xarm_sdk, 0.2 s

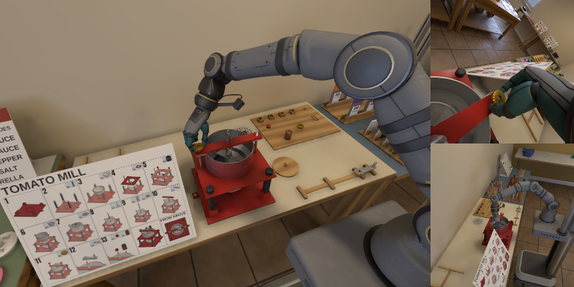R 461 312 1011, 0 0 -100, -41 91 0, 12, tips 13 22 105, 13 57 105, 5 37 60. Base. Camera 40 370 1409, 71 -18 -68, -30 -95 -6
arm.set_servo_cartesian([460.6, 312.4, 1010.5, 180.0, 0.2, -155.5])
arm.set_gripper_position(128)
arm.move_thumb(12.5, 21.9, 104.7)
arm.move_index(12.5, 56.8, 105.0)
arm.move_middle(5.2, 36.5, 60.0)
base.move(0.0, 0.0, 0.0)

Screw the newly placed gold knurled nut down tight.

arm.set_servo_cartesian([460.9, 313.7, 1010.8, 180.0, 0.2, -178.5])
arm.set_gripper_position(0)
arm.move_thumb(13.6, 33.8, 101.7)
arm.move_index(13.6, 46.9, 102.4)
arm.move_middle(5.2, 36.5, 58.0)
